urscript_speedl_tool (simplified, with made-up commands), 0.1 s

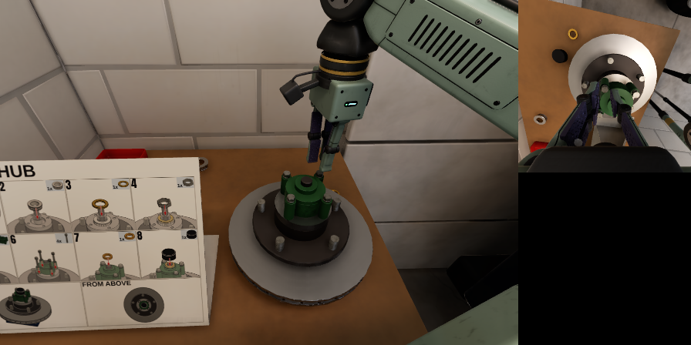R 115 259 349, 0 100 0, 20 0 -98, 19. Base. Camera 489, 0 64 76, 100 0 0

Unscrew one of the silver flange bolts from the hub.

speedl(in_tool([-0.001, -0.002, 0.073, 0.00, 0.01, 0.20]), a=5)
rq_move(215)
set_base([0.000, 0.000, 0.00])
